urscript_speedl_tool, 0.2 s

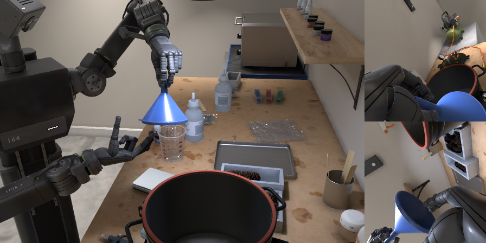R -129 395 767, 48 -78 40, 81 57 14, 79, tips 12 -7 104, 20 86 106, 6 85 105, -9 34 55, -18 32 50. L -56 299 821, 1 94 -33, -46 30 84, 11, tips 13 -26 105, 20 -49 105, 5 -50 105, -8 -36 49, -18 -34 45. Camera 1575, -1 44 90, 100 3 0

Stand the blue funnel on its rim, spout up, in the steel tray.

speedl(in_tool([0.018, -0.050, -0.089, 0.00, 0.00, 0.00]), a=5) # right
rq_move(4) # right
set_thumb([0.000, 0.000, 0.000]) # right
set_index([0.000, 0.000, 0.000]) # right
set_middle([0.000, 0.000, 0.000]) # right
set_ring([0.000, 0.000, 0.000]) # right
set_little([0.000, 0.000, 0.000]) # right
speedl(in_tool([-0.152, 0.027, 0.053, -0.12, -0.06, -0.17]), a=5) # left
rq_move(255) # left
set_thumb([0.000, 0.000, 0.000]) # left
set_index([0.000, 0.000, 0.000]) # left
set_middle([0.000, 0.000, 0.000]) # left
set_ring([0.000, 0.000, 0.000]) # left
set_little([0.000, 0.000, 0.000]) # left
